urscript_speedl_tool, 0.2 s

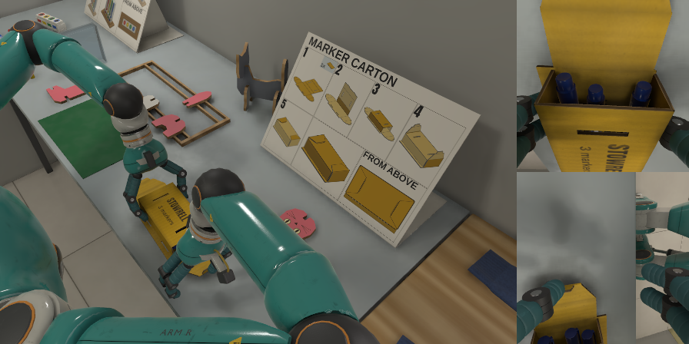R -123 660 394, -27 96 1, -78 -21 -59, 65, tips 0 -42 145, 12 41 147, -12 40 147. L -215 685 591, 22 92 -31, 82 0 57, 80, tips 0 49 145, 12 -49 146, -12 -48 146. Base. Camera 712, -1 71 71, 100 1 0

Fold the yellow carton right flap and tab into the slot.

speedl(in_tool([-0.004, -0.002, 0.011, 0.00, 0.00, 0.00]), a=5) # right
rq_move(122) # right
set_thumb([0.000, 0.000, 0.000]) # right
set_index([0.000, 0.000, 0.000]) # right
set_middle([0.000, 0.000, 0.000]) # right
speedl(in_tool([0.000, 0.000, 0.000, 0.00, 0.00, 0.00]), a=5) # left
rq_move(123) # left
set_thumb([0.000, 0.000, 0.000]) # left
set_index([0.000, 0.000, 0.000]) # left
set_middle([0.000, 0.000, 0.000]) # left
set_base([0.000, 0.000, 0.00])
